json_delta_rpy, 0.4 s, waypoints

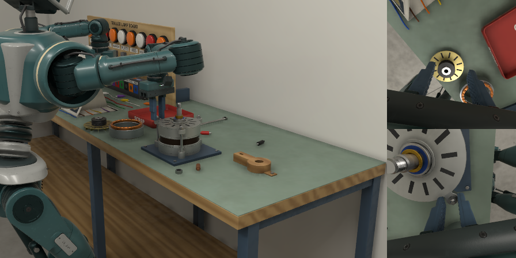R 382 -123 967, 0 0 -100, -99 -11 0, 22. L 379 275 1018, 2 0 -100, 71 -71 1, 56. Base. Camera -466 -1493 1412, 56 77 -29, 81 -59 0

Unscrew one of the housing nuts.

{"right": {"position": {"x": 7.8, "y": -13.1, "z": 2.0}, "rotation": {"roll": 0.0, "pitch": 0.4, "yaw": -0.3}}, "left": {"position": {"x": 0.3, "y": 0.2, "z": 0.4}, "rotation": {"roll": 0.3, "pitch": 0.8, "yaw": 0.2}}, "base": {"forward": -0.1, "left": 0.1, "turn_left": 0.0}}
